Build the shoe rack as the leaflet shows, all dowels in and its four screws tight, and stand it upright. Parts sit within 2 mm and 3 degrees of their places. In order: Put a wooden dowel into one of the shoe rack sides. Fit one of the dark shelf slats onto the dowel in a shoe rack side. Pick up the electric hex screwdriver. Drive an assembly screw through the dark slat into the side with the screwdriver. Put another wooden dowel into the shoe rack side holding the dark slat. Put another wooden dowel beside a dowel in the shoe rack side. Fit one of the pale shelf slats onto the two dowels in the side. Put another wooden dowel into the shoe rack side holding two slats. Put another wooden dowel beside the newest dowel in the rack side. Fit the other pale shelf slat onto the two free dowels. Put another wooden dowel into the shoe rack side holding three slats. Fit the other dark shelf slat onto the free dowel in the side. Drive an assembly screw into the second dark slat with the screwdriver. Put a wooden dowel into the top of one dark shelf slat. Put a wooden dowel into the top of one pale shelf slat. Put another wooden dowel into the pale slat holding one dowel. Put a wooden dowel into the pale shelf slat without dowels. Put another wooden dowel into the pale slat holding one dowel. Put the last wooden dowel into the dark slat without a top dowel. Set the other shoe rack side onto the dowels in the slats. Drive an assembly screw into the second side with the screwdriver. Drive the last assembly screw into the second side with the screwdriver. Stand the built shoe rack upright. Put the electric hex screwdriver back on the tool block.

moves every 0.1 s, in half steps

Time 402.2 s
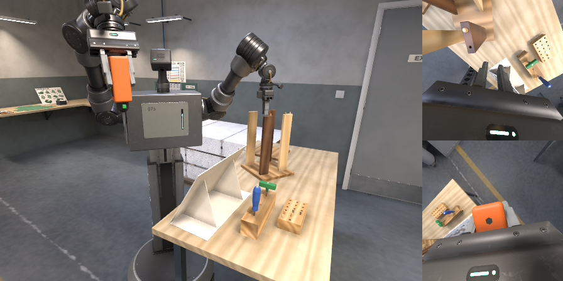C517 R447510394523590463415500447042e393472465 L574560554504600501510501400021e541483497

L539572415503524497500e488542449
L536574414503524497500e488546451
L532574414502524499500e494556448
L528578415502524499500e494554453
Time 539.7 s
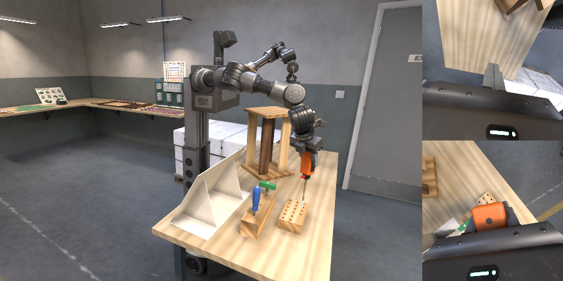C517 R600588466536590524557500418042e524507486 L633553652500600500412500547000e624468711

R506448558500494500500
R508438568500492500500
R510428576500492500500
R510418582502492499500
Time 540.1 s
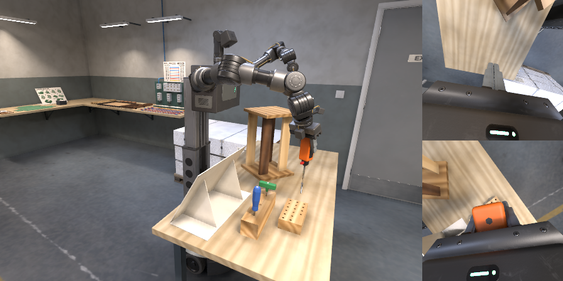C517 R602577478535590526560499420042e520500485 L633553652500600500412500547000e624468711

R509412585502492499500e490446508
R510410582501490502500e497442514
R510408582500490500500e503444518
R510406582500490500500e504446520
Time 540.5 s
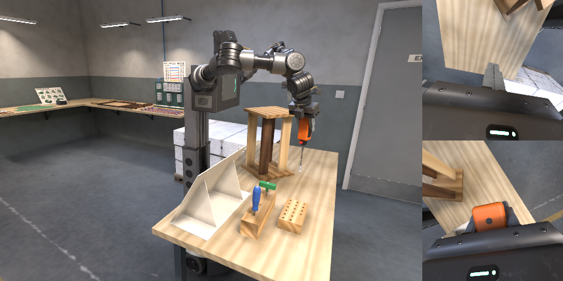C517 R604560495533590528565500424042e518489487 L633553652500600500412500547000e624468711

R507408581502490499500e505448522
R507406581502490499500
R505408580500490500500
R506408582500490500500
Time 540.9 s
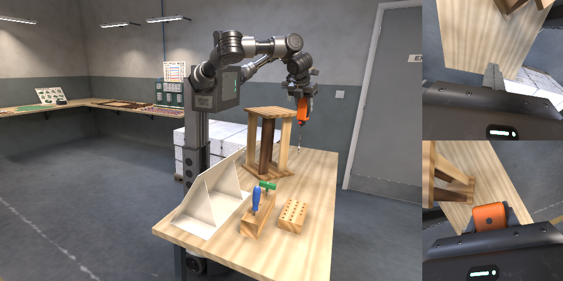C517 R605544509532590530569500427042e520479492 L633553652500600500412500547000e623468711

R504410585501490502500
R503412585500492500500
R502412590500492500500
R500418591500490500500e515448541
